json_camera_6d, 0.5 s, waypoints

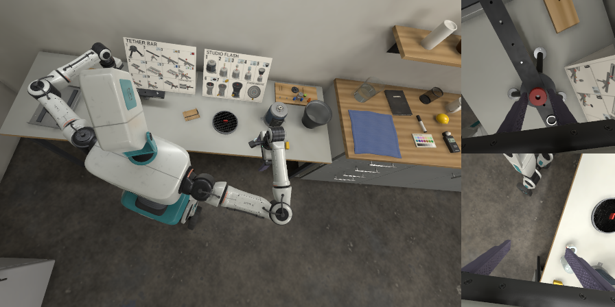R 146 15 1051, -12 35 93, -8 -94 34, 128. L -639 -389 1210, -13 35 93, 35 -86 37, 49. Base. Camera 1218, 12 -35 -93
{"right": {"position": [0.146, 0.015, 1.051], "rotation": [-0.989, 0.036, -0.144, -0.083, -0.938, 0.338], "gripper": 0.128}, "left": {"position": [-0.639, -0.389, 1.210], "rotation": [-0.930, -0.367, 0.013, 0.345, -0.862, 0.372], "gripper": 0.049}, "base": [0.000, 0.000, 0.000]}

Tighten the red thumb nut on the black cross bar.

{"right": {"position": [0.146, 0.015, 1.051], "rotation": [-0.989, 0.036, -0.143, -0.084, -0.936, 0.341], "gripper": 0.128}, "left": {"position": [-0.639, -0.389, 1.210], "rotation": [-0.738, 0.591, -0.326, -0.663, -0.727, 0.181], "gripper": 0.049}, "base": [0.000, 0.000, 0.000]}
